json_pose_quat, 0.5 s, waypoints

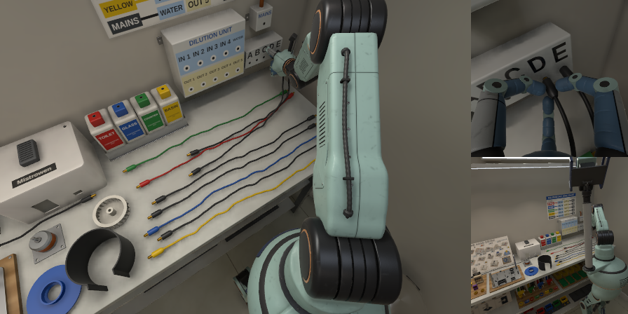R 660 -404 123, 90 -26 -36, -44 -59 -67, 20, tips 0 -15 129, 18 8 132, -18 8 133. Base. Head -32 58. Camera 28 173 695, 45 -28 -85, -53 -85 0
{"arm": {"position": [0.660, -0.404, 0.123], "rotation": [0.147, -0.705, 0.427, -0.548], "gripper": 0.020, "thumb": [0.000, -0.015, 0.129], "index": [0.018, 0.008, 0.132], "middle": [-0.018, 0.008, 0.133]}, "base": [0.000, 0.000, 0.000], "head": [-0.557, 1.011]}

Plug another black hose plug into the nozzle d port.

{"arm": {"position": [0.641, -0.406, 0.121], "rotation": [0.202, -0.679, 0.310, -0.634], "gripper": 0.022, "thumb": [0.000, -0.019, 0.132], "index": [0.016, 0.009, 0.132], "middle": [-0.017, 0.009, 0.133]}}
